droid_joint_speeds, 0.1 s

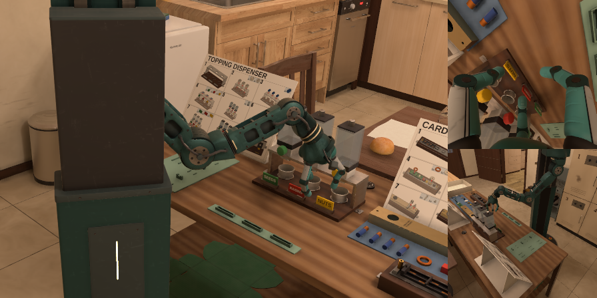R joints 89 35 82 -14 -71 -150, 76 -577 120, 9 -17 -98, 45 88 -11, 71, tips 0 -44 152, 38 22 152, -38 22 153. Torso joints 637. Base. Camera -1192 82 883, 86 -26 -43, -26 -96 6

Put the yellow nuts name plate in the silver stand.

[0.18, -0.21, 0.68, 0.15, -0.43, -0.24, 0.52, 0.000, 0.000, 0.000, 0.000, 0.000, 0.000, 0.000, 0.000, 0.000, 0.000, 0.000, 0.000, 0.00]
